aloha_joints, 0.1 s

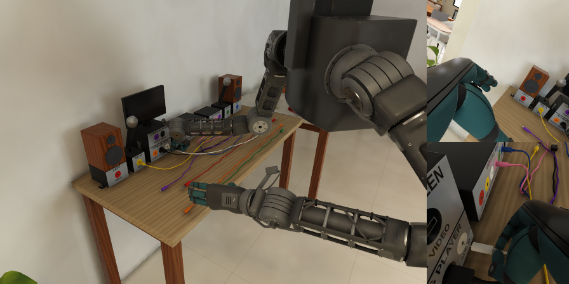R joints 3 13 9 84 -24 -87 142, 447 -522 30, 45 -24 -86, -73 -65 -21, 0, tips 17 37 106, 19 53 108, 7 44 66, -10 42 59. L joints -31 51 -15 134 61 -11 35, 348 100 247, 9 -89 -44, -99 -2 -15, 96, tips 15 12 123, 21 -106 124, 4 -106 125, -13 -107 122. Torso joints 491. Base. Camera 447 744 726, -14 -88 -46, -99 16 -1
[-0.534, 0.884, -0.261, 2.333, 1.072, -0.188, 0.606, 1.00, 0.015, 0.012, 0.123, 0.021, -0.106, 0.124, 0.004, -0.106, 0.125, -0.013, -0.107, 0.122, 0.044, 0.225, 0.165, 1.463, -0.413, -1.520, 2.474, 0.00, 0.017, 0.037, 0.106, 0.019, 0.053, 0.108, 0.007, 0.044, 0.066, -0.010, 0.042, 0.059, 0.491, 0.000, 0.000, 0.000]

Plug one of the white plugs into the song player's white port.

[-0.532, 0.883, -0.262, 2.332, 1.072, -0.189, 0.606, 1.00, 0.015, 0.012, 0.123, 0.021, -0.106, 0.124, 0.004, -0.106, 0.125, -0.013, -0.107, 0.122, 0.063, 0.233, 0.169, 1.438, -0.410, -1.512, 2.469, 0.00, 0.019, 0.040, 0.105, 0.019, 0.050, 0.107, 0.007, 0.044, 0.067, -0.010, 0.042, 0.060, 0.491, 0.000, 0.000, 0.000]
